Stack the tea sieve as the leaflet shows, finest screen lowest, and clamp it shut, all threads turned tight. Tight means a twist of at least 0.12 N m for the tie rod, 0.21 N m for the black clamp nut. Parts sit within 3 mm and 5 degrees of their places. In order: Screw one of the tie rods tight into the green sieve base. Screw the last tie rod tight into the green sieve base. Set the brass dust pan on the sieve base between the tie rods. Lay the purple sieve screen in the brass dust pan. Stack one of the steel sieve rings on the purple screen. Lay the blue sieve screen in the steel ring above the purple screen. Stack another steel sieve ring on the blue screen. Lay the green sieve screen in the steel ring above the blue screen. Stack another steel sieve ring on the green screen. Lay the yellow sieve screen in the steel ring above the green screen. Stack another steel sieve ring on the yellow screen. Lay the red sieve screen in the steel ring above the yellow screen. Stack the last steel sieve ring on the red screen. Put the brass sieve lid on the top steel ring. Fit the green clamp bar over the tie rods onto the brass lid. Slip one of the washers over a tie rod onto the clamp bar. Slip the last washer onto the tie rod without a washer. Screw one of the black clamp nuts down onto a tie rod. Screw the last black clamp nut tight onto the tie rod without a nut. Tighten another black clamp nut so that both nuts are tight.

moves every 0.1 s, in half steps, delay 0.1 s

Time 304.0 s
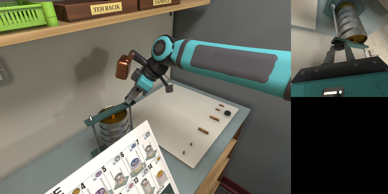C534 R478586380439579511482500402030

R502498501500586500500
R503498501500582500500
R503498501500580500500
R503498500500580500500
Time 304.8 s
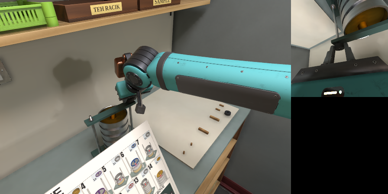C534 R479586381476579556408500461030

R506498500500610500500
R506498499500622500500
R506498498500634500500
R506498497500640500500
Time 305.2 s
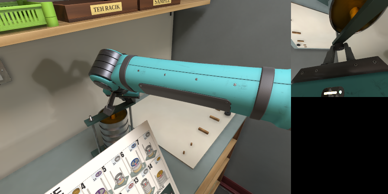C534 R480586381515579559403500525030

R505498496500630500500
R505498497500612500500
R504498496500580500500
R502498497500544500500
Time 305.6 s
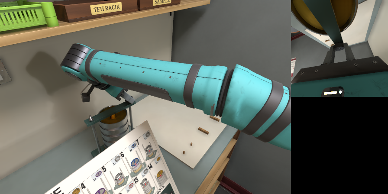C534 R480586381551579534445500584030

R501498498500504500514
R500498500500466500500
R502496501500428500500
R502496501500394500500
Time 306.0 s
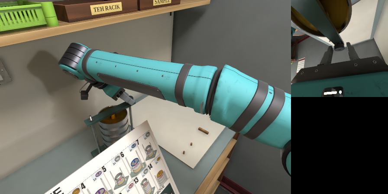C534 R480587381551579533446500584044

R500496503500372500500
R499496501501362501500
R498496501501366502500
R497496499501376504500
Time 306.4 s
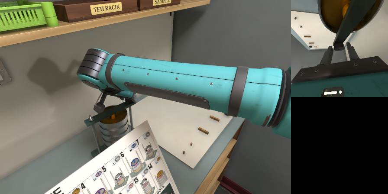C534 R480587381517579559404501527044

R497496496501386504500
R498496498502398504500
R498496498502406502500
R501496498501414503500
